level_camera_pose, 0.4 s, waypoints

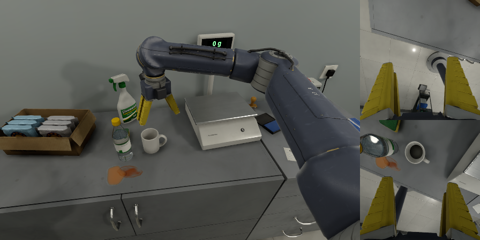R -80 425 536, 0 100 0, 87 0 49, 110. L -612 438 286, 0 100 0, 87 0 49, 110. Camera 646, 0 63 77, 100 0 0
R480606384500600500587500549110 L347610322500600500587500549110

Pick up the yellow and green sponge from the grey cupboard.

L349610326500600502589499545100
